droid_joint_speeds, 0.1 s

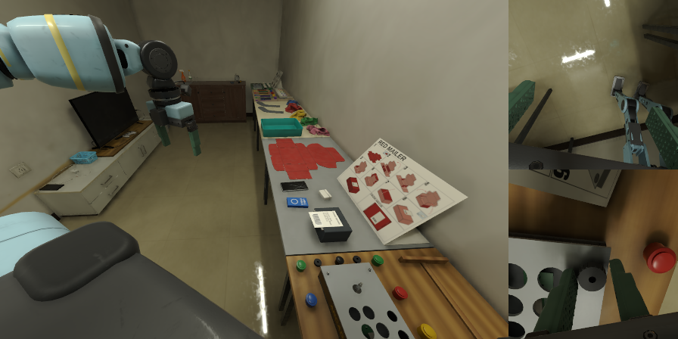R joints 100 42 -126 137 -122 67 -128, 254 -181 70, 0 0 -100, -77 63 0, 33. L joints -6 125 25 100 122 -85 22, 419 425 413, 0 0 -100, 0 -100 0, 110. Torso joints 489. Base. Camera 129 40 647, 72 37 -59, 45 -89 0

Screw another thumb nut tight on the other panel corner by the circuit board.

[0.32, -0.19, -0.36, 0.00, 0.00, -0.29, -1.99, 0.70, 0.00, 0.00, 0.00, 0.00, 0.00, 0.00, 0.00, 0.00, -0.001, 0.000, 0.000, 0.00]
